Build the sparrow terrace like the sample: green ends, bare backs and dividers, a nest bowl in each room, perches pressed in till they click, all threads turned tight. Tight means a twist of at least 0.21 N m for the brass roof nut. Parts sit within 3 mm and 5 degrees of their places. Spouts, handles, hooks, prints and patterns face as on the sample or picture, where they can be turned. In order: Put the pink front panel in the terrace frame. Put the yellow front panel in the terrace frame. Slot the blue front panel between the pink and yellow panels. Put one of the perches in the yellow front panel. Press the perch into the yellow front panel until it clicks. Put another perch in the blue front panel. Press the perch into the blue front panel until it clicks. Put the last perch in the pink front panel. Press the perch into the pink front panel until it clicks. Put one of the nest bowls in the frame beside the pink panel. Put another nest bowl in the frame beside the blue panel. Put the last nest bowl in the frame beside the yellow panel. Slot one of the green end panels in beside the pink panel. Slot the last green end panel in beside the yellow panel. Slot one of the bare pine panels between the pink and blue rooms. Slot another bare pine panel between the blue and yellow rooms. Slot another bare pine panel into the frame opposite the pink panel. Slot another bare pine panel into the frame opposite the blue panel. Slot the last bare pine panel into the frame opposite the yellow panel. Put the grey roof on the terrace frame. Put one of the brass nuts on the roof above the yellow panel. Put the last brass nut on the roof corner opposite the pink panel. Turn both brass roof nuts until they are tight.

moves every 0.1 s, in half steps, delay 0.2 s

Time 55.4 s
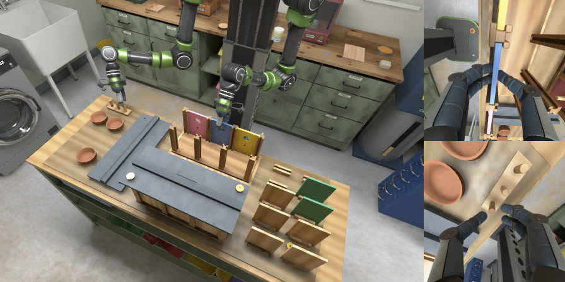C551 R392706480500600500473500596024t500478645i512520647m488520647e469664521 L519686425499600500459500409001t500510644i512491646m488491646e592665485

R510520488t500503500i500496500m500496500
R510530490t500504500
R507532494
R504530497i500498499m500498499
R502524500t500505499i500495499m500495499
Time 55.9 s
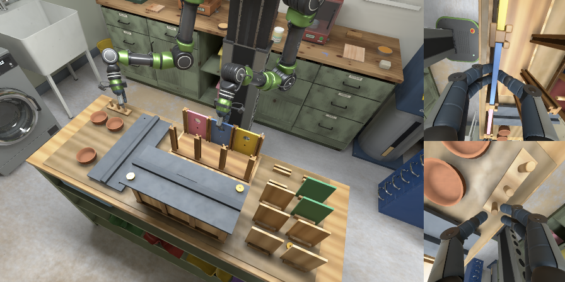C551 R392709479500600500473500596020t500480645i512517647m488517647e469664521 L519686425500600500459500409001t500510644i512491646m488491646e592665485

R502516500t500501500i500499500m500499500
R502506502502500502500t500503499i500497499m500497499
Rt500498501i500502501m500502501
Rt500502501i500497501m500497501
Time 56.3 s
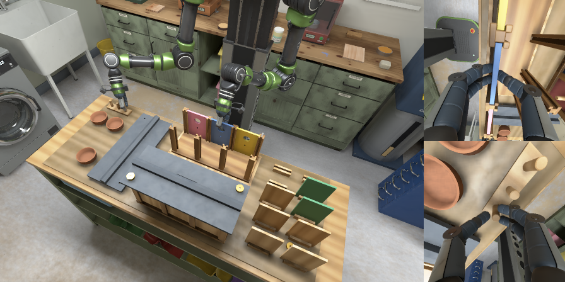C551 R393714478500600500473500596012t500484645i512514646m488514646e470664521 L519686425500600500459500409001t500510644i512491646m488491646e592665485

R502498500t500503501i500497501m500497501
Rt500504500i500496500m500496500
Rt500502499
R502496500t500505498i500495498m500495498
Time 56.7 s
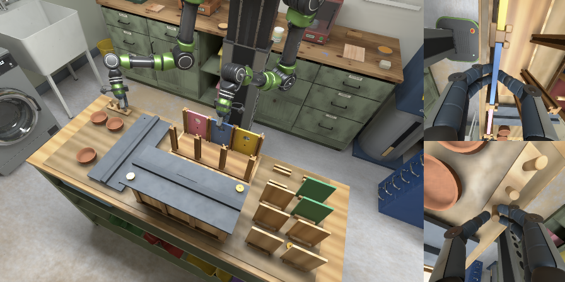C551 R393714479500600501473499596010t500485646i512513647m488513647e470664521 L519686425500600500459500409001t500510644i512491646m488491646e592665485

R502488500m500496498
R502478500t500502499i500497499m500498499
R502464500498498500500
R502454500498496502500t500503499i500497499
